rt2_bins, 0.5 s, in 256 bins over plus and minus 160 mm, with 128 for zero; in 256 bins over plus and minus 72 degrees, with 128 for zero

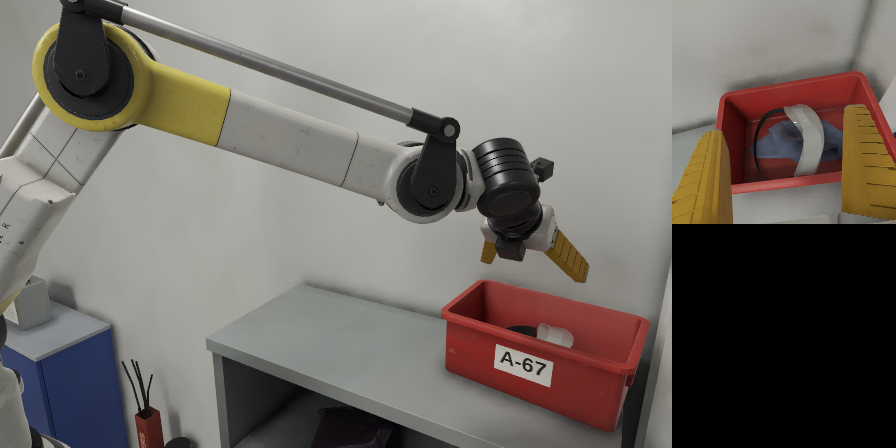R 840 46 227, 59 49 -65, 64 -77 0, 111. Camera 380 -557 493, 22 94 -27, 97 -23 -1

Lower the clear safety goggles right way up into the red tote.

1 128 128 128 128 128 128 0
